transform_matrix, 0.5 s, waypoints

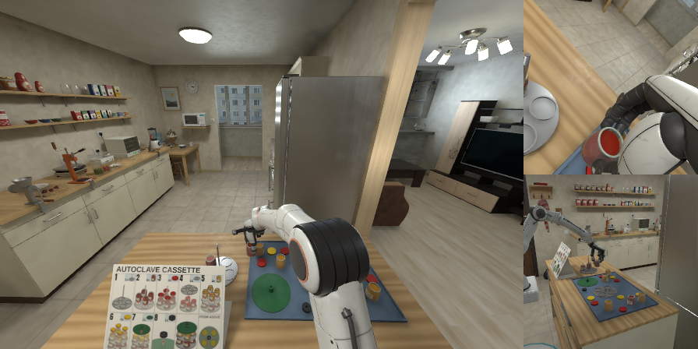R 728 207 153, 0 -1 -100, 96 29 -1, 45, tips 22 33 176, 34 100 178, 9 99 178, -15 61 80, -31 60 72. Base. Camera 35 157 819, 93 0 -37, 0 -100 0
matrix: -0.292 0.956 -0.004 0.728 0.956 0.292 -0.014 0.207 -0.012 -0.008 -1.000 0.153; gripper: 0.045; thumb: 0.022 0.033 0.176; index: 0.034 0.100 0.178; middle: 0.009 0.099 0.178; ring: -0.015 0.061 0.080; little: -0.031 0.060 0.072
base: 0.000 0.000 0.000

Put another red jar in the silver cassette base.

matrix: -0.580 0.815 -0.001 0.746 0.815 0.580 0.000 0.325 0.000 -0.001 -1.000 0.133; gripper: 0.030; thumb: 0.023 0.058 0.170; index: 0.033 0.088 0.176; middle: 0.009 0.086 0.174; ring: -0.015 0.061 0.079
